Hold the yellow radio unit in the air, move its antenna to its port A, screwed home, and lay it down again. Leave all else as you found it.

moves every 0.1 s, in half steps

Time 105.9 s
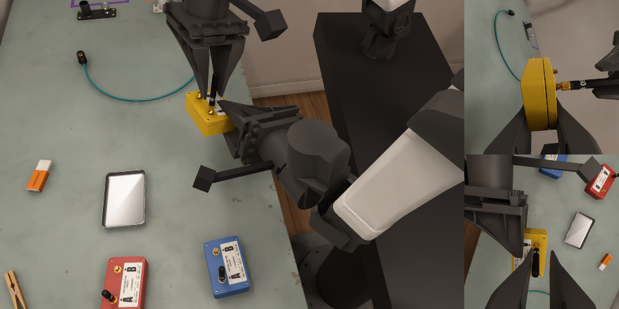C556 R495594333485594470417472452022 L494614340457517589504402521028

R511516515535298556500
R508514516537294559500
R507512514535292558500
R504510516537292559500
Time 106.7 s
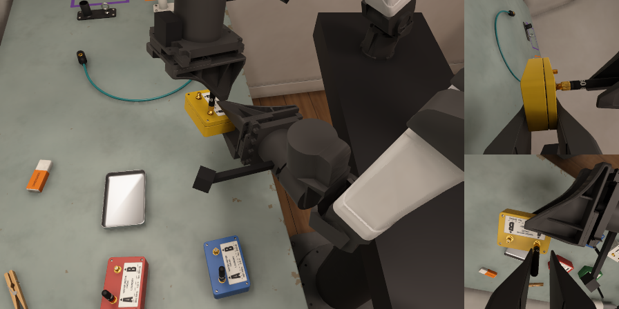C556 R497596334486595473565488425022 L494614340457517589504402521028

R488490505531292565500
R489486503531292565500
R488484499531290565500
R487482495530292563500
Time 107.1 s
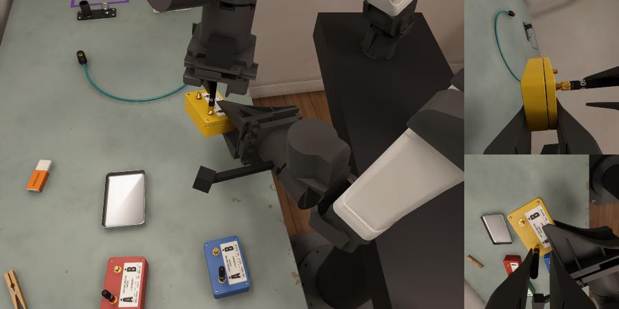C556 R497597336486596474599514496022 L494614340457517589504402520028

R487482493529304559500
R490484491526320554500
R492484490522348545500
R497486489518378535500
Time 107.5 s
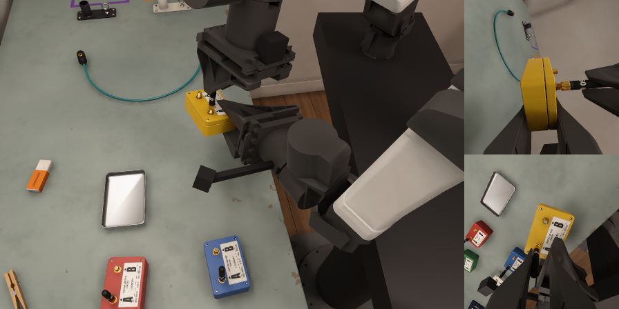C556 R496596337484595474570529565022 L494614340457516589505402520028

R499488487512412526500
R499490489
hold
hold
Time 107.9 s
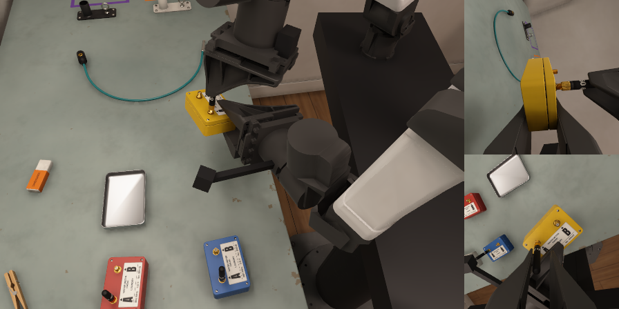C556 R495596336485596475542529586022 L494614340458516589505402520028

R500488494496488507478
R501488496497492505500
hold
hold
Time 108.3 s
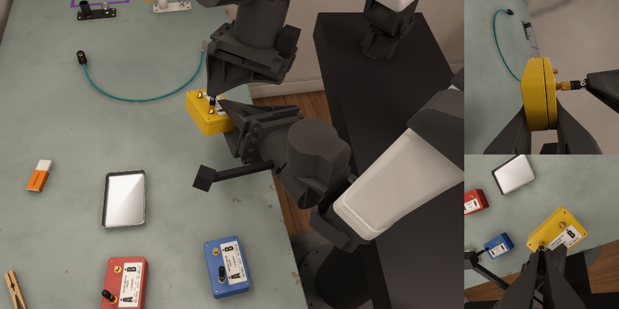C556 R495596335484595474538530587007 L495614340458516589505402520028

R504492501498504500500
R506498500493544486500
R510506500487590470500
R508508502480636456500
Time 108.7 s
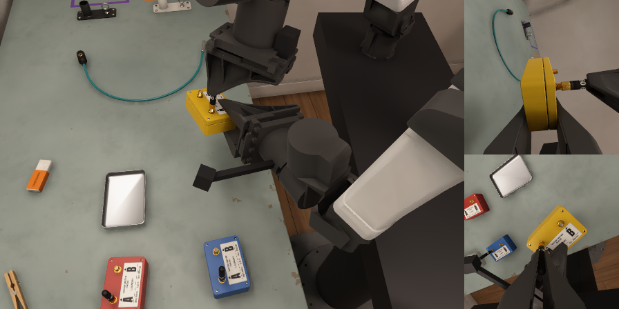C556 R495596335484595474549530582007 L495613340458516589505402520028

R505508503476672447500
R505508503471694441500
R510506502470706439500
R510504500468712438500
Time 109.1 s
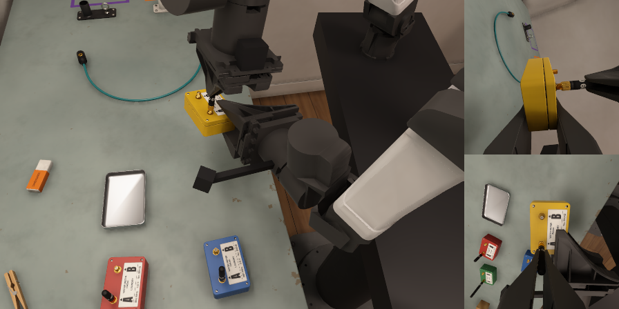C556 R495596335486596475595520525007 L494613340457516589505402520028

R510502500468716438500
R509500498468716438500
R507498496468716438500
R506490493466714440500
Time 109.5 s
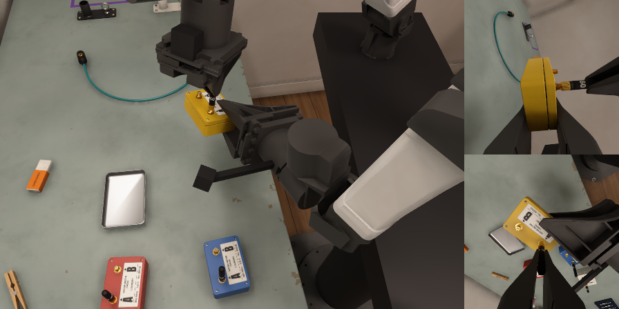C556 R495596336487595473583496444007 L494613340457517589506402521028

R502484490463712441500
R499482489463710441500
R497482487463710441500
R497484487463708441500
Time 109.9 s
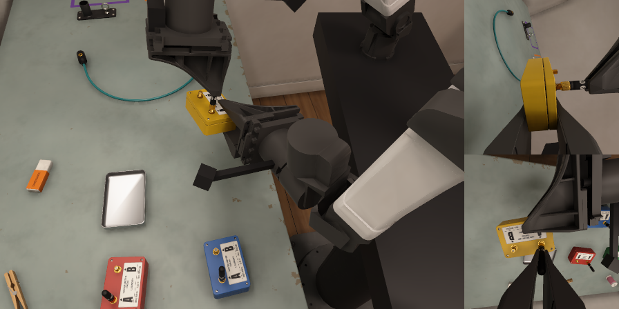C556 R496596336487595472510473404007 L495614340458517589506402521028

R495480486463708441500
R495480486466706440500
R493480486466704440500
R496480484467690442500
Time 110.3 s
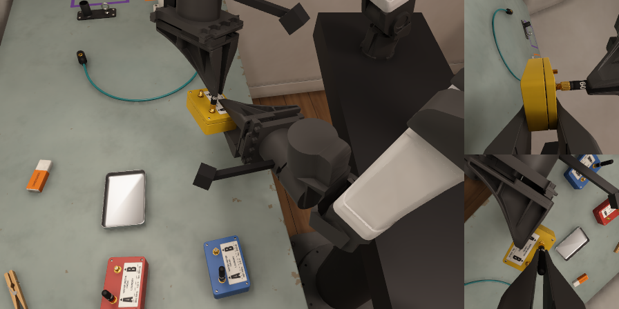C556 R496595335486595471432470433007 L495613341458517589506402521028

R498482483470668447500
R498484485475634459500
R499486487481596470515
R499488487486564482500
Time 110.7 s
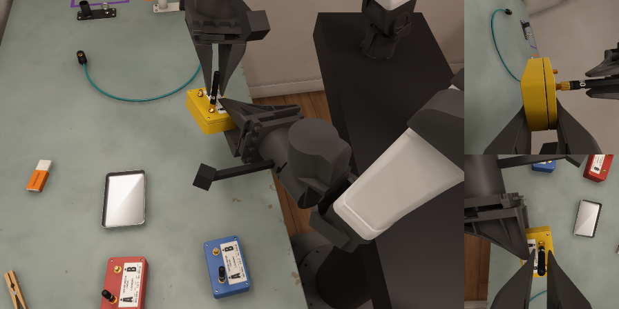C556 R496595334487595471403482485022 L495613341458516589505402520028

hold
hold
R500490494494506500500
R500496498502472507500
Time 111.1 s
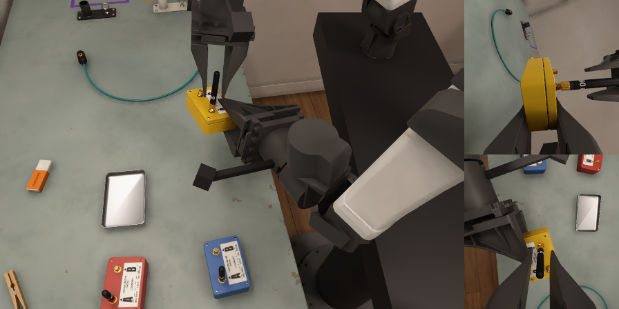C556 R495595334487595471401485496022 L495613341458516589505402520028

R501504502510434517500
R501506502519388530500
R500508502527350540500
R501514502531322549500
